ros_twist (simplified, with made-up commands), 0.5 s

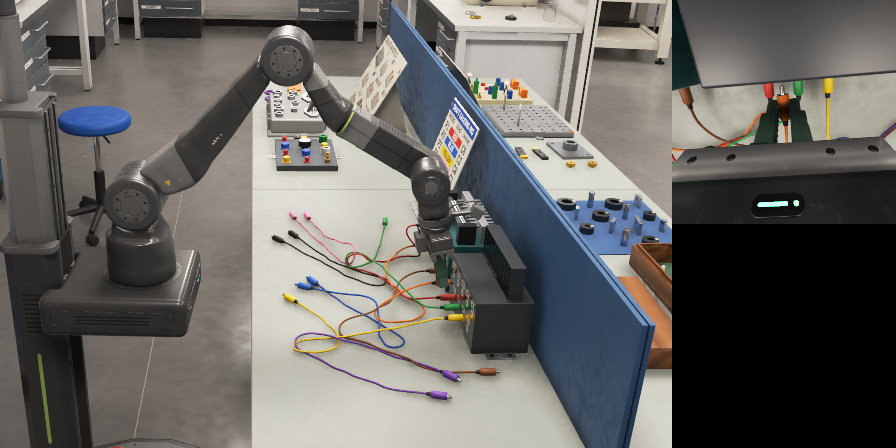R 698 -79 948, 19 2 -98, 7 -100 0, 12. Base. Camera 421 -1662 1786, 3 91 -41, 100 -2 3

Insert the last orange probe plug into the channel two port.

twist: {linear: {x: 0.009, y: 0.001, z: -0.002}, angular: {x: -0.01, y: 0.00, z: 0.00}}
gripper: {position: 0.000}
cmd_vel: {linear: {x: 0.000, y: 0.000}, angular: {z: 0.000}}
